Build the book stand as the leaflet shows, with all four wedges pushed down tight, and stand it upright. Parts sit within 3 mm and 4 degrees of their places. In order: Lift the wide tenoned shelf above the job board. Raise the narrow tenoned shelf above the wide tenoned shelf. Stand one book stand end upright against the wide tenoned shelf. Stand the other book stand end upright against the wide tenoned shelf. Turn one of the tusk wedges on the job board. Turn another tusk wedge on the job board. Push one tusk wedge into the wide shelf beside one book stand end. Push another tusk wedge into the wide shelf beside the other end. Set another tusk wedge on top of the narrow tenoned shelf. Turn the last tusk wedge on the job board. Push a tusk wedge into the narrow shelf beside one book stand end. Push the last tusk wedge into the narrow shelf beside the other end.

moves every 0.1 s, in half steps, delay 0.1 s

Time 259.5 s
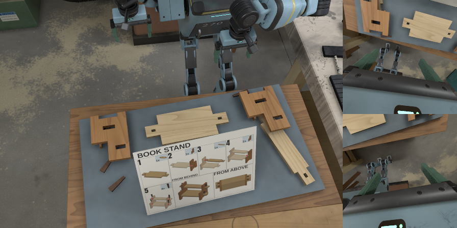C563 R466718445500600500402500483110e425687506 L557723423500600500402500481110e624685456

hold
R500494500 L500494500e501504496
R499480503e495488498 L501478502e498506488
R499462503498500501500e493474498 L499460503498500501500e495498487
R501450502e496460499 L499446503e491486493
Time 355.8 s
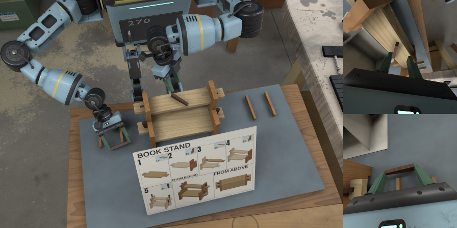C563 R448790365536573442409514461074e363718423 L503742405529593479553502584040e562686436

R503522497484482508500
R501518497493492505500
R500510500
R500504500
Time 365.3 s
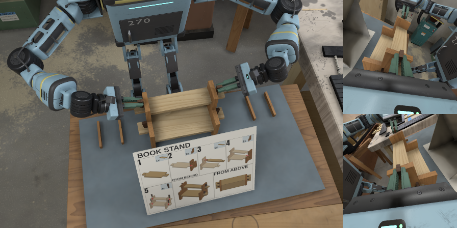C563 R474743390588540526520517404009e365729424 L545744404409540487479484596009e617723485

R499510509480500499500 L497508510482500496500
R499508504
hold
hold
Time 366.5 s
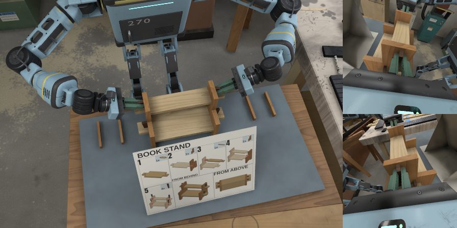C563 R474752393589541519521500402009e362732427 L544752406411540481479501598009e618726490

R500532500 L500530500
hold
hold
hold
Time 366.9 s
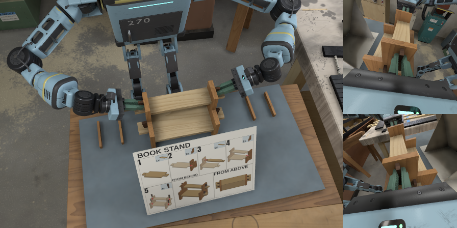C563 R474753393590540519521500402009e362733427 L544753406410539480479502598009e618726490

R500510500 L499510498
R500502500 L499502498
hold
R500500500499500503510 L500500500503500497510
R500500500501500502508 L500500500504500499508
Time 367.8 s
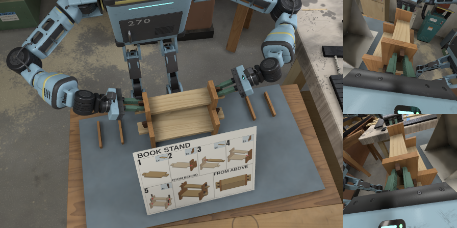C563 R474753393589541519521500402017e362733427 L544753406411541481479500598017e618725490

R473490495 L525488506
R452478496 L547478513
R437468496500500500540 L561470520500500500540
R429464503500500500540e459468534 L566464529500500500540
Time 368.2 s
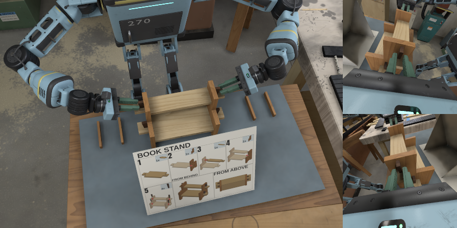C563 R468750392589541519521501402017e359731430 L550751408411541481479500598017e619724492

R428462507500500500539 L564462534500502500540
R443468508 L549468529500502500540
R464482507 L531482521500500500540
R484492504 L514492510500500500535
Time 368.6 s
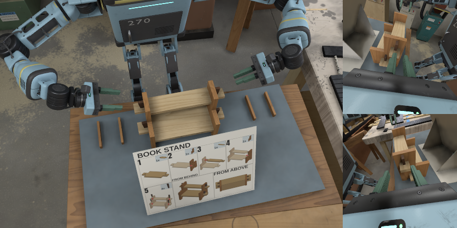C563 R453742393589542519520500402060e350725437 L563743415411541482480500598025e621719501

R494498500
hold
hold
hold
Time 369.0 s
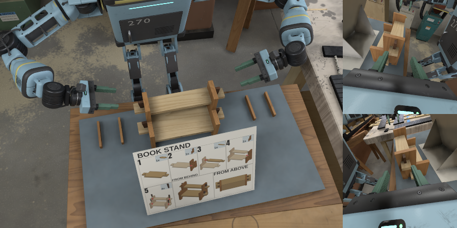C563 R451741393589542519521500402060e349724439 L565741416411541481480500598060e621718503

hold
hold
hold
hold
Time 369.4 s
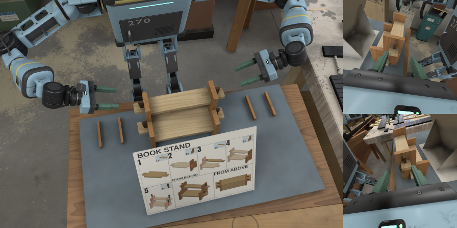C563 R451741393589542519521500402060e349724439 L565742416411541481480500598060e621718502

hold
hold
hold
hold
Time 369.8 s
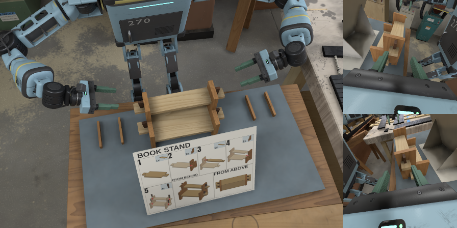C563 R451741393589541519521500402060e349724439 L565742416411541481480500598060e621718502

done
